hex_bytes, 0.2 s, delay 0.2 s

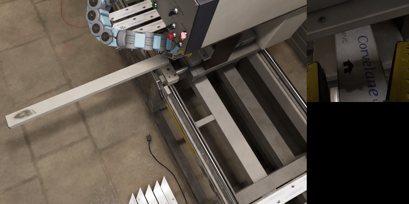R 252 1319 873, 71 61 35, 44 0 -90, 92. Base. Camera 2293, 5 93 37, 100 -5 0

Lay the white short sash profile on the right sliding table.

77C7FE5FC80B823804000800800800
